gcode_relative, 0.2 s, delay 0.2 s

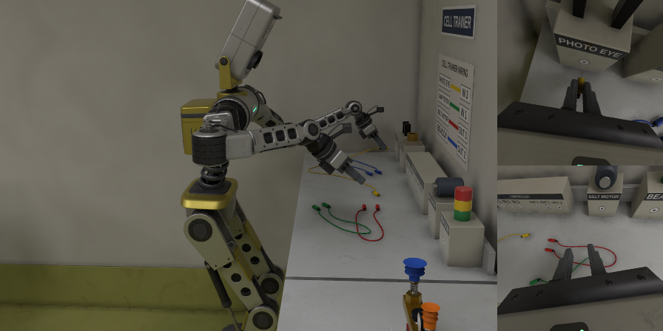R 437 -286 154, 68 25 -69, 34 -94 0, 28. L 586 471 54, 59 0 -80, 0 -100 0, 12. Base. Camera 353 -1710 600, -15 95 -27, 99 14 -5

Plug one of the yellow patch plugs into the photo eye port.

T2 G91 G1 X8.7 Y-0.1 Z-0.1 A0.0 B0.0 C0.0 S0.0
